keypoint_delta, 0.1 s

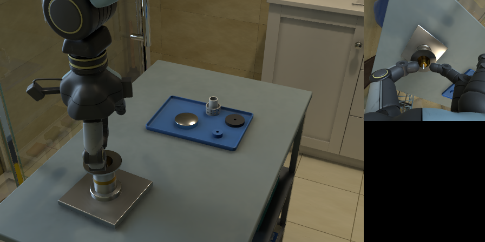R -147 509 640, 0 100 1, -6 -1 100, 23, tips 0 -24 158, 30 124 157, 0 22 160, -30 124 157. Camera 1462, 0 57 82, 100 0 0

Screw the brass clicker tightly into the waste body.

R499499499519500505483501495t500500500i500500501m500500500r500500500
